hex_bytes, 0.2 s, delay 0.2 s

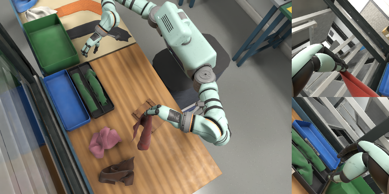R -204 976 668, -25 94 -23, -70 -34 -63, 42, tips 13 12 105, 18 67 105, 4 66 106. L 68 690 250, -63 74 23, 74 66 -13, 0, tips 11 -40 104, 18 -39 104, 3 -42 107. Base. Camera 1938, 8 91 40, 100 -8 0

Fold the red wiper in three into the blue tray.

8008008008008008007C88008008008008008008008008008F57618B383481B7E3FFF800800800800800800800800800800800800
